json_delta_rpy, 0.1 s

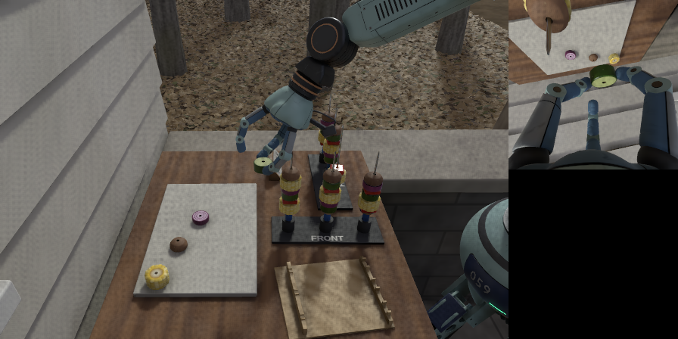R 467 -289 237, 53 -8 -85, 74 53 41, 45, tips 0 -10 147, 37 22 146, -33 19 147. Base. Camera 724 314 656, -31 -76 -57, -92 38 -1

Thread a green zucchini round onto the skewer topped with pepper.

{"arm": {"position": {"x": -21.2, "y": -9.2, "z": 11.0}, "rotation": {"roll": 0.0, "pitch": -0.2, "yaw": -0.6}, "grip": 0.29}}
